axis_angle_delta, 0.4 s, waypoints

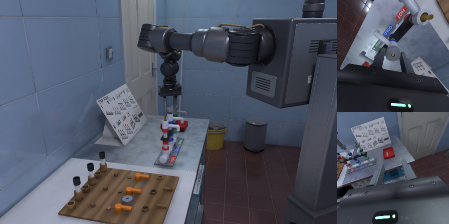R 605 -215 294, 66 67 -35, 71 -70 0, 48. L 569 301 245, 0 0 -100, 12 99 0, 40. Camera -646 788 682, 88 -35 -33, -37 -93 -1

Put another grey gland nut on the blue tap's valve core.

right position: 0.0 0.0 0.0
left position: -0.1 0.0 -1.2; gripper: 3.0
